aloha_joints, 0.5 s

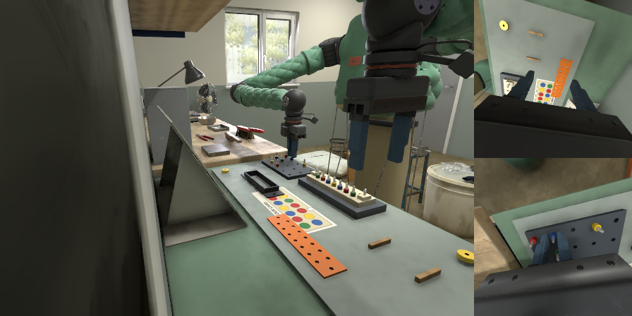R joints 67 29 -88 114 -113 90 -84, 616 27 910, 0 0 -100, 20 98 0, 18. L joints 89 53 -94 73 -89 86 99, 921 513 1072, 0 0 -100, 98 -20 0, 72. Torso joints 782. Base. Camera 1299 707 1193, -50 -81 -30, -84 54 -3
[1.560, 0.917, -1.633, 1.274, -1.560, 1.493, 1.725, 0.65, 1.167, 0.501, -1.532, 1.983, -1.968, 1.565, -1.460, 0.16, 0.782, 0.000, 0.000, 0.000]

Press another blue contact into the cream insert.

[1.560, 0.917, -1.633, 1.274, -1.560, 1.493, 1.725, 0.65, 1.173, 0.501, -1.529, 1.986, -1.961, 1.570, -1.466, 0.00, 0.782, 0.000, 0.000, 0.000]
